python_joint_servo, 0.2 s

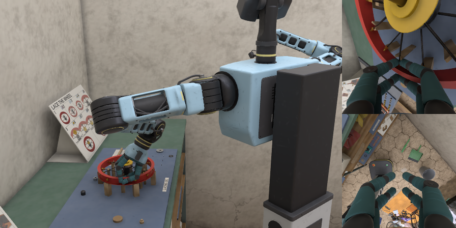R joints 112 88 -85 127 -72 111 -48, 332 -340 333, 0 0 -100, 1 -100 0, 13, tips 19 -14 131, 19 15 131, -19 15 131, -19 -14 131. L joints 77 72 -109 130 -136 96 -50, 353 372 86, 12 55 -83, -40 -74 -54, 0, tips 18 7 129, 19 -7 130, -19 -5 129, -19 5 129. Torso joints 754. Base. Camera -687 904 683, 77 -56 -30, -59 -81 -2
right.servo_j([1.958, 1.537, -1.487, 2.216, -1.262, 1.934, -0.839])
right.gripper.move(0.013)
right.move_thumb(0.019, -0.014, 0.131)
right.move_index(0.019, 0.015, 0.131)
right.move_middle(-0.019, 0.015, 0.131)
right.move_ring(-0.019, -0.014, 0.131)
left.servo_j([1.347, 1.261, -1.909, 2.270, -2.367, 1.679, -0.875])
left.gripper.move(0.000)
left.move_thumb(0.018, 0.007, 0.129)
left.move_index(0.019, -0.007, 0.130)
left.move_middle(-0.019, -0.005, 0.129)
left.move_ring(-0.019, 0.005, 0.129)
torso.move(0.754)
base.move(0.000, 0.000, 0.000)

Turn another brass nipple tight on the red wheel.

right.servo_j([1.958, 1.538, -1.487, 2.217, -1.263, 1.933, -0.839])
right.move_index(0.019, 0.014, 0.131)
right.move_middle(-0.019, 0.014, 0.130)
left.servo_j([1.272, 1.129, -1.965, 2.267, -2.560, 1.855, -0.603])
left.move_thumb(0.019, -0.006, 0.123)
left.move_index(0.019, 0.014, 0.118)
left.move_middle(-0.019, 0.014, 0.118)
left.move_ring(-0.019, -0.013, 0.118)
